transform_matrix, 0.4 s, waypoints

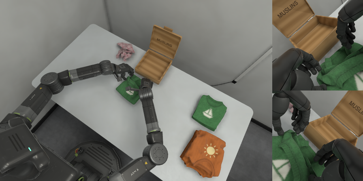R 679 -87 58, 3 16 -99, 94 34 8, 31, tips 15 24 124, 21 70 125, 4 70 125, -12 70 121, -28 72 109. L 700 35 57, 2 -16 -99, -94 34 -7, 30, tips 15 -25 125, 21 -69 125, 4 -70 125, -12 -70 122, -28 -73 110. Base. Camera 264 -312 1072, 34 22 -91, 53 -85 -1
right matrix: -0.344 0.938 0.029 0.679 0.929 0.336 0.156 -0.087 0.136 0.080 -0.987 0.058; gripper: 0.031; thumb: 0.015 0.024 0.124; index: 0.021 0.070 0.125; middle: 0.004 0.070 0.125; ring: -0.012 0.070 0.121; little: -0.028 0.072 0.109
left matrix: -0.349 -0.937 0.017 0.700 -0.927 0.342 -0.156 0.035 0.141 -0.071 -0.988 0.057; gripper: 0.030; thumb: 0.015 -0.025 0.125; index: 0.021 -0.069 0.125; middle: 0.004 -0.070 0.125; ring: -0.012 -0.070 0.122; little: -0.028 -0.073 0.110
base: 0.000 0.000 0.000

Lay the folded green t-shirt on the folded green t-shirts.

right matrix: -0.345 0.938 0.029 0.664 0.929 0.337 0.156 -0.085 0.137 0.080 -0.987 0.096; gripper: 0.040; thumb: 0.015 0.020 0.124; index: 0.021 0.074 0.125; middle: 0.004 0.075 0.125; ring: -0.012 0.075 0.122; little: -0.028 0.077 0.109
left matrix: -0.349 -0.937 0.017 0.685 -0.927 0.342 -0.157 0.038 0.141 -0.070 -0.987 0.096; gripper: 0.040; thumb: 0.015 -0.019 0.125; index: 0.021 -0.075 0.125; middle: 0.004 -0.075 0.125; ring: -0.013 -0.075 0.122; little: -0.028 -0.077 0.110
